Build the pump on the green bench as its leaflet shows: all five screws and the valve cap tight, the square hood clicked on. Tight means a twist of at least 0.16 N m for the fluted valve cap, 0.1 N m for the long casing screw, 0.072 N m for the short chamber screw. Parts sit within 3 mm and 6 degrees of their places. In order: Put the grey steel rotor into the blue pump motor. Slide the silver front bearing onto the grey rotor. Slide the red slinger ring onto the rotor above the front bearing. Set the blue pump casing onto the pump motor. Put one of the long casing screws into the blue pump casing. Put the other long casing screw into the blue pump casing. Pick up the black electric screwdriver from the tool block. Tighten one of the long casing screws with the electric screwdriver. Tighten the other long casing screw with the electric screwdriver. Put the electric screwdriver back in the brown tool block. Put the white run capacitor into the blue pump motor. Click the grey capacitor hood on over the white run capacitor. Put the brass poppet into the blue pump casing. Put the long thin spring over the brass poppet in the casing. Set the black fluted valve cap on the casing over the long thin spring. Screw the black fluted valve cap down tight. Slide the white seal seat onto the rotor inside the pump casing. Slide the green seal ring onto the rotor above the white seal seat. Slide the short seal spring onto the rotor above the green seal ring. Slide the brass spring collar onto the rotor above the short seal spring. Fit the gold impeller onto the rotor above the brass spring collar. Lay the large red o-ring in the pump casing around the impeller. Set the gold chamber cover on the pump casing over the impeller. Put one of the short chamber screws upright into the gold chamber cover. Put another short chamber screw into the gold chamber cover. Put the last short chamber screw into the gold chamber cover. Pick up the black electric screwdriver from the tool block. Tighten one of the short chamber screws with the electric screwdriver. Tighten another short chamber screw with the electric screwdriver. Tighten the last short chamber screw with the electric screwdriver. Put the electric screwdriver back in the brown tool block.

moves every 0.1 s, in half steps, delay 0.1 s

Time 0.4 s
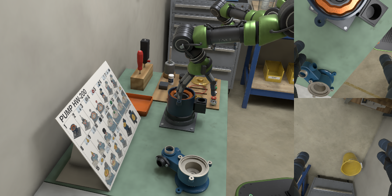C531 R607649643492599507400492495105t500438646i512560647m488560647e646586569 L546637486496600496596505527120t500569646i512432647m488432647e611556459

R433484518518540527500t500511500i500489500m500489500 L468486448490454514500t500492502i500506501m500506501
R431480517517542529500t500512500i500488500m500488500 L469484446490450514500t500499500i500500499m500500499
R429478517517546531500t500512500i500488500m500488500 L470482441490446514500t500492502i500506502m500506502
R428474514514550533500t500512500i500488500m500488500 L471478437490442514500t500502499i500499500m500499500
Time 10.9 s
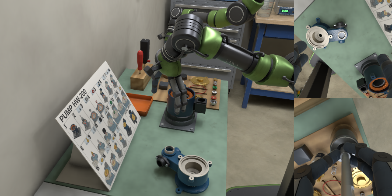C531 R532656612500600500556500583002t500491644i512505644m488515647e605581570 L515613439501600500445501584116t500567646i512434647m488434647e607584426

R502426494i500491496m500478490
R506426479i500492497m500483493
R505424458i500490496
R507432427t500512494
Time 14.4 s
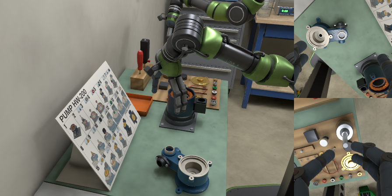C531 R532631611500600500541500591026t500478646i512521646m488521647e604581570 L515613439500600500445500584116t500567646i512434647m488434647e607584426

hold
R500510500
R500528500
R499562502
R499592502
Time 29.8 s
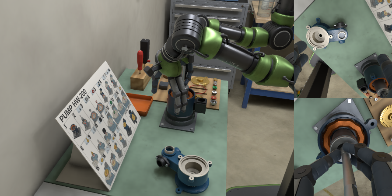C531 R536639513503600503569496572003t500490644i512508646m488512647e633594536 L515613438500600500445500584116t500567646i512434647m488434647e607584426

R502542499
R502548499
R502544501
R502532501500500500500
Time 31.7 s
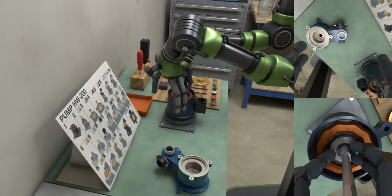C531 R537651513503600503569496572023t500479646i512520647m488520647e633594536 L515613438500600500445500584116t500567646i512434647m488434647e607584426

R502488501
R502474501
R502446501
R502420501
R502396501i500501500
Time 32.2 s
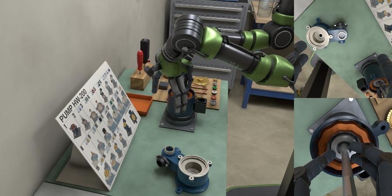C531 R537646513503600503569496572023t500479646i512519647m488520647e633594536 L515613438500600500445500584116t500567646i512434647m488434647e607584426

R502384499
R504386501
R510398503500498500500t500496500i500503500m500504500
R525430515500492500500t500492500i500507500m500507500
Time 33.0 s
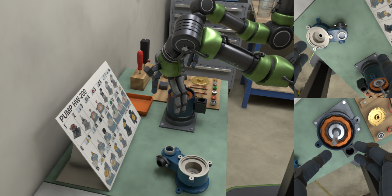C531 R544623517502600502562497578038t500472646i512527647m488526647e638595536 L515613438500600500445500584116t500567646i512434647m488434647e607584426

R589592554499470502500
R586600551499470502500
R584604551499472502500
R584606551498472499500
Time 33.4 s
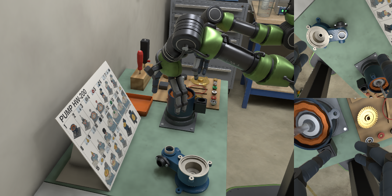C531 R559639527501600502547498588038t500472646i512527647m488527647e654594535 L515613439500600500445500584116t500567646i512434647m488434647e607584426

R584604551498472499500
R582600548499472502500
R577594545499474502500
R563576537499478502500
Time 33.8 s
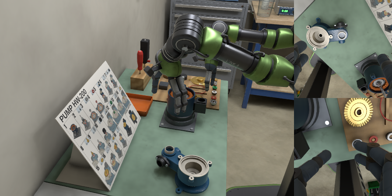C531 R574658536500600500531500595038t500472646i512527647m488527647e663592531 L515613438500600500445500584116t500567646i512434647m488434647e607584426

R545554526500484500500
R525528515
R511512507
hold
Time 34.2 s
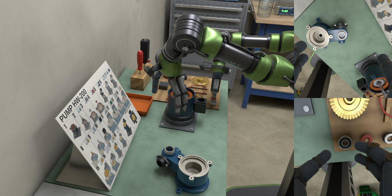C531 R580665540500600500524500597038t500472646i512527647m488527647e664591528 L515613438500600500445500584116t500567646i512434647m488434647e607583426

hold
hold
R502514501
R502532501
R502552501
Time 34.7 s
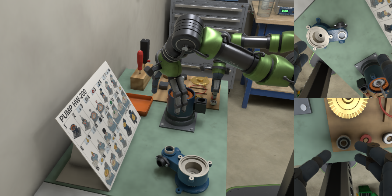C531 R580668540500600500524500597038t500472646i512527647m488527647e663592529 L515613438500600500445500584116t500567646i512434647m488434647e607583426

R502562499t500505500i500495500m500495500
R502554499m500494500
R502538499t500506500i500495500
Rt500506500i500495500m500494500
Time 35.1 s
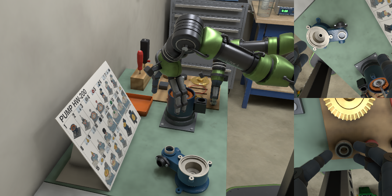C531 R580677540500600500524500597029t500477646i512523647m488522647e661592529 L515613438500600500445500584116t500567646i512434647m488434647e607583426

R502506501t500506500i500495500m500494500
Rt500502499i500499499m500498499
Rt500505498i500496498m500497498
Rt500506497m500496498
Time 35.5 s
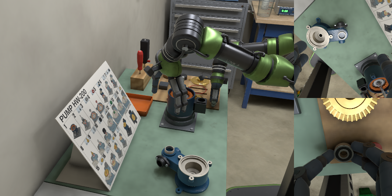C531 R580678540500600500524500597025t500478646i512521647m488520647e661592529 L515613438500600500445500584116t500567646i512434647m488434647e607583426

Ri500495499
Rm500495499
Rt500505499
R502496501
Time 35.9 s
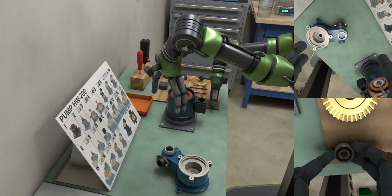C531 R580678540500600500524500597025t500479645i512521647m488520647e661592529 L515613438500600500445500584116t500567646i512434647m488434647e607583426

R502488501
R501474498
R501454498
R493434494
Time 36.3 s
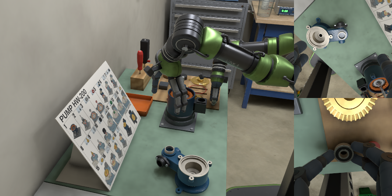C531 R580673540500600500524500597025t500479645i512521647m488520647e662592529 L515613438500600500445500584116t500567646i512434647m488434647e607583426

R481418487
R465408476
R447404466
R433402456
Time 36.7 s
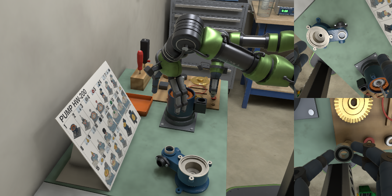C531 R573658535500600501524499597025t500479645i512521647m488520647e662592531 L515613438500600500445500584116t500567646i512434647m488434647e607583426

R426402452
R422402449
R422402449
R422402449
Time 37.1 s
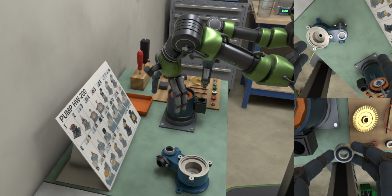C531 R560641527500600501524499597025t500479645i512521647m488520647e651594535 L515613438500600500445500584116t500567646i512434647m488434647e607583426

R424402449
R422410449
R419422448
R422448449
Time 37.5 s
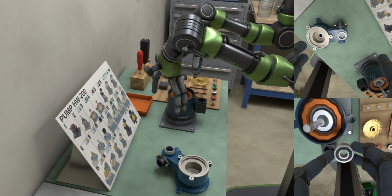C531 R548628519500600501524499597025t500479645i512521647m488520647e636594537 L515613438500600500445500584116t500567646i512434647m488434647e607584426

R431476455
R451502467
R472516480
R490516491
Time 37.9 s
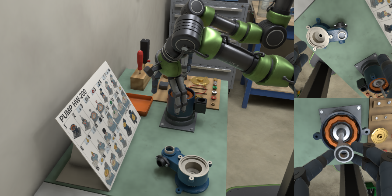C531 R537627513500600501524499597025t500479645i512521647m488520647e625593536 L515613438500600500445500584116t500567646i512434647m488434647e607584426

hold
hold
hold
R502500501
hold
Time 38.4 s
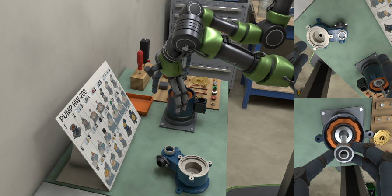C531 R537628513500600500524500597025t500479645i512521647m488520647e625593536 L515613438500600500445500584116t500567646i512434647m488434647e607584426

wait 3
R504500501501500502500
R504504501
R504508501
R502512501
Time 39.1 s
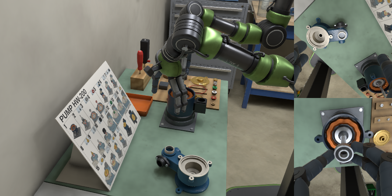C531 R537629513499600501524499597025t500479645i512521647m488520647e626593536 L515613438500600500445500584116t500567646i512434647m488434647e607584426

R502514501
R502514501
R502510501
hold
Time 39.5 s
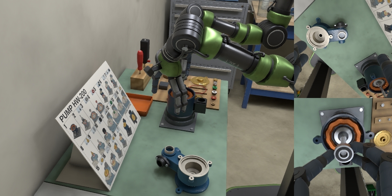C531 R537631513499600501524499597025t500479645i512521647m488520647e627594536 L515613438500600500445500584116t500567646i512434647m488434647e607584426

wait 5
R500500500
hold
hold
hold
R502508501
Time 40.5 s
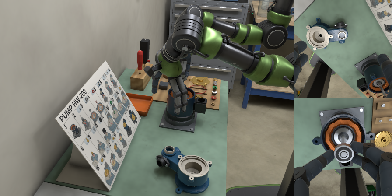C531 R537631513499600501524499597025t500479645i512521647m488520647e627594536 L515613438500600500445500584116t500567646i512434647m488434647e607584426

R502520501
R502542501
R502560501
R502568501
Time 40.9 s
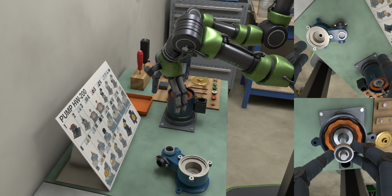C531 R537637513499600501524499597025t500479645i512521647m488520647e628594536 L515613438500600500445500584116t500567646i512434647m488434647e607584426

R502564501
R502548501
R502530501t500504499i500497499m500497499
Rt500501500i500499500m500499500
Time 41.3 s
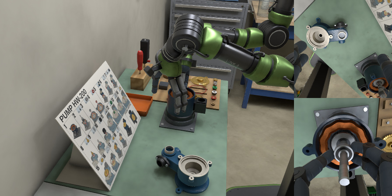C531 R537647513499600501524499597025t500479645i512521647m488520647e628594536 L515613438500600500445500584116t500567646i512434647m488434647e607584426

Rt500499500i500501500m500501500
Rt500498500i500502500m500502500
Rt500497500i500504500m500503500
Rt500497500m500504500
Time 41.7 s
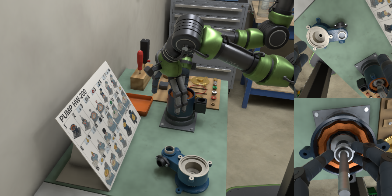C531 R537647513499600501524499597029t500476646i512523647m488522647e629594536 L515613438500600500445500584116t500567646i512434647m488434647e607584426

Rm500504500
hold
Rt500499500
hold
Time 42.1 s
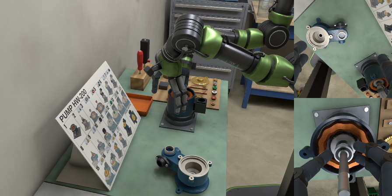C531 R537647513499600501524499597035t500474646i512525647m488526647e629594536 L515613438500600500445500584116t500567646i512434647m488434647e607584426

hold
R502490499t500496500i500504500m500503500 L504504499500504500500
R502476499 L509510496498512501500
R502448499 L515520491496522501500
R502422501 L520528487493532502500
R502400501 L524536486493538504500
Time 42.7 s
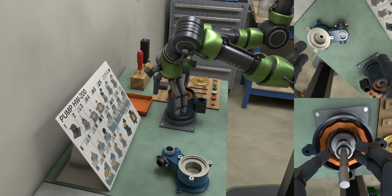C531 R537640513499600501524500597042t500470646i512529647m488529647e628594536 L517616437500600498455502589116t500567646i512434647m488434647e608584425

R504392501 L529540485491542504500
R512404509 L529542483491544504500
R526430519t500505500i500495500m500495500 L529542483491546504500
R548472539t500503499i500497499m500497499 L529544483493546504500
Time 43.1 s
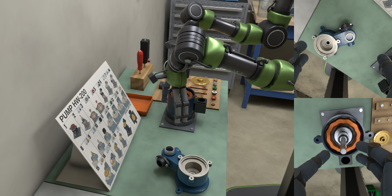C531 R539624514498600501524500597040t500471646i512528647m488528647e627594536 L521623434496600493479506597116t500567646i512434647m488434647e612586425

R566512555t500506499i500495499m500495499 L529542483492544506500
R578548566t500502500i500499500m500498500 L529542483492544506500
R583570569t500504499i500497499m500497499 L531542483492544506500
R585584570501500498500t500501500i500499500m500499500 L529542483494546507500
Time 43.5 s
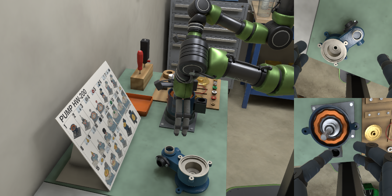C531 R550630524499600501524500597032t500475645i512524646m488524646e639595537 L526630431490599490505510599116t500567646i512434647m488434647e616588424

R584588567t500504499i500497499m500497499 L530544481494546507500
R582590567t500500501i500501500m500500501 L528544480494546509500
R582592567t500498501i500500501m500501501 L527544482494544509500
R582592567t500498501 L529544483496544509500
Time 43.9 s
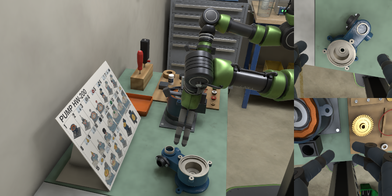C531 R564645536499600500524500597030t500477645i512524646m488523647e653594534 L530638428483598490530515594116t500567646i512434647m488434647e620589424

R582590567 L530542481496544507500
R580588564500500500500 L530542481496546507500
R575582561 L528542480496544507500
R560566549 L527542482497544510500
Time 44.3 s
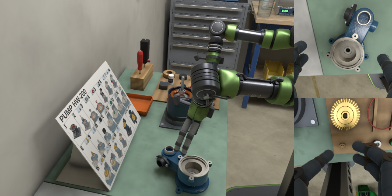C531 R577660547499600500524501597031t500476646i512523647m488523647e659592528 L535646425476597494553519583116t500567646i512434647m488434647e624591424

R543546534 L525540482498540508500
R524526519 L520530487498532508500
R512510509 L515520491499522504500
L510512494499512502500
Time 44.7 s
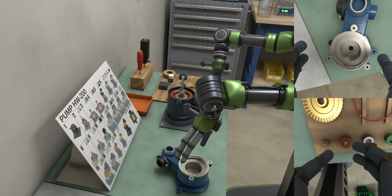C531 R583666551499600500524500597031t500476646i512523647m488523647e660592525 L538651423471596498568522570116t500567646i512434647m488434647e628592423

hold
hold
L502498501
hold
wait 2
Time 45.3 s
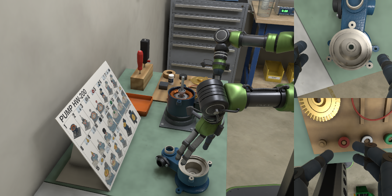C531 R583666552499600500524500597031t500476646i512523647m488523647e660592525 L538652422471596499569522569116t500567646i512434647m488434647e628592423

hold
L502498501
L501498502
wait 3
R502516501
R502532501
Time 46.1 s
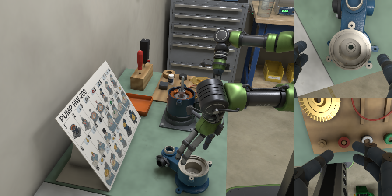C531 R583666552499600500524500597031t500476646i512523647m488523647e660592525 L538652423471596499569522569116t500567646i512434647m488434647e628592423

R502554501
R502562499t500505500i500496500m500495500
R502554499i500495500m500494500
R502538499t500506500i500495500m500494500
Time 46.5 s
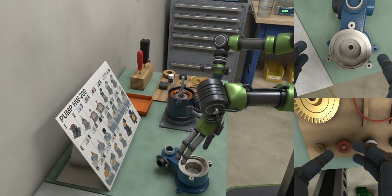C531 R583676552500600500524500597024t500479646i512521647m488520647e657593527 L538652423471596499569522569116t500567646i512434647m488434647e628592423

R502520501500500500500t500506500i500495500m500494500
Rt500506500i500495500m500494500
Rt500502499i500498499m500498499
Rt500503499i500498499m500498499
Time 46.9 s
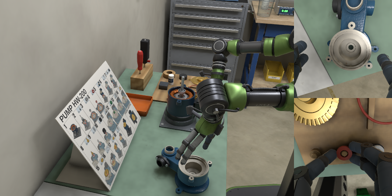C531 R583679552500600500524500597018t500482646i512518647m488517648e657593527 L538652423471596499569522569116t500567646i512434647m488434647e628592423

R502502501t500503498
hold
hold
R502494501
R502482501
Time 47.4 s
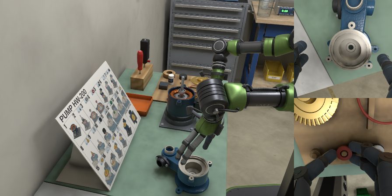C531 R583679552500600500524500597019t500482645i512518647m488517647e657593527 L538652423471596499569522569116t500567646i512434647m488434647e628592423

R499462498
R493440494
R480424480
R465414466
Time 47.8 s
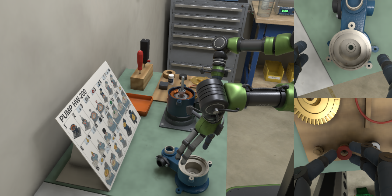C531 R581670551500600500524500597019t500482645i512518647m488517647e659592527 L538652423471596499569522569116t500567646i512434647m488434647e628592423

R447410451
R433408441
R424408435
R423408432
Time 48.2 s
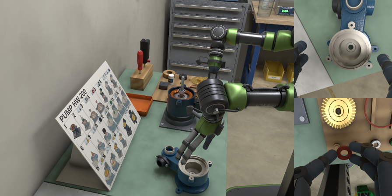C531 R573657543500600501524499597019t500482645i512518647m488517647e657593531 L538652423471596499569522569116t500567646i512434647m488434647e628592423

R421408432
R423406430
R423406430
R421408430
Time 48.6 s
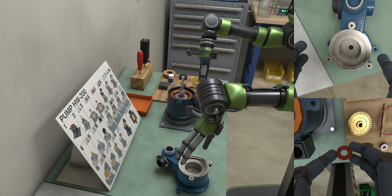C531 R557639530500600501524499597019t500482645i512518647m488517647e647594536 L538652423471596499569522568116t500567646i512434647m488434647e628592423

R419416429
R419428429
R426454435
R436482444
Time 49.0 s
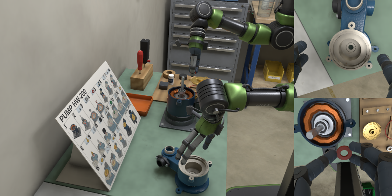C531 R543627518500600501524499597019t500482645i512518647m488517647e631594536 L538652423471596499569522569116t500567646i512434647m488434647e628592423

R456504462
R475514477
R490512489
hold
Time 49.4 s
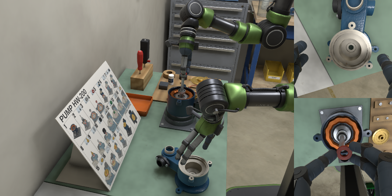C531 R537628513500600500524500597019t500482645i512518647m488517647e625593536 L538652423471596499569522569116t500567646i512434647m488434647e628592423

R502502501
hold
hold
hold
hold
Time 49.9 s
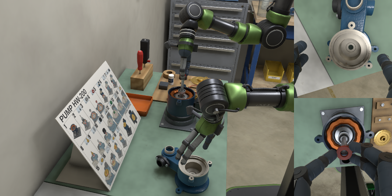C531 R537629513500600500524500597019t500482645i512518647m488517647e625593536 L538652423471596499569522569116t500567646i512434647m488434647e628592423

R502500501501500498500
R504502499
R502506499503500497500
R502510501
R502514501
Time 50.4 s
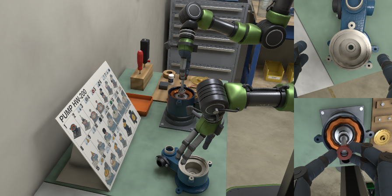C531 R537630513502600501524499597019t500482645i512518647m488517647e625593535 L538652423471596499569522569116t500567646i512434647m488434647e628592423

R502514501500500500500
R504510501
hold
hold
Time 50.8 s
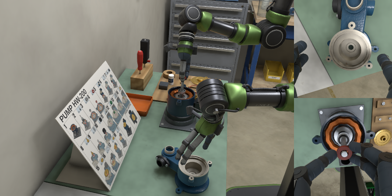C531 R537632513502600501524498597019t500482645i512518647m488517647e625593535 L538652423471596499569522569116t500567646i512434647m488434647e628592423

hold
R502512501
R502526501t500502500m500497499
R502546501
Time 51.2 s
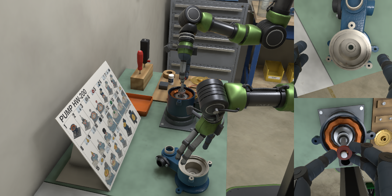C531 R537634513502600501524499597019t500482645i512518647m488517647e626593535 L538652423471596499569522569116t500567646i512434647m488434647e628592423

R502558501
R502554501
R502542501m500498499
R502524501t500501500i500499500m500499500
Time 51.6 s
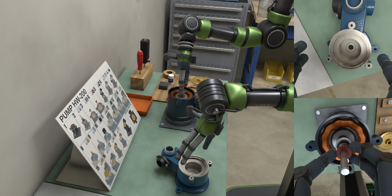C531 R537643513502600501524498597019t500481646i512518647m488517647e627594536 L538652423471596499569522569116t500567646i512434647m488434647e628592423

Rt500499500i500501500m500501500
Rt500498500i500502500m500503500
Rt500496500i500504500m500504500
Rt500496500i500504500m500504500
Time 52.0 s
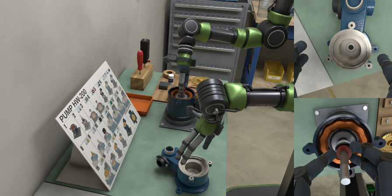C531 R537644513502600501524498597024t500479646i512520647m488519647e627594536 L538652423471596499569522569116t500567646i512434647m488434647e628592423

Ri500502500
hold
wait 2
R502490499t500497500i500503500m500504500 L502502501499500496500
R502478499 L502508499500500492500
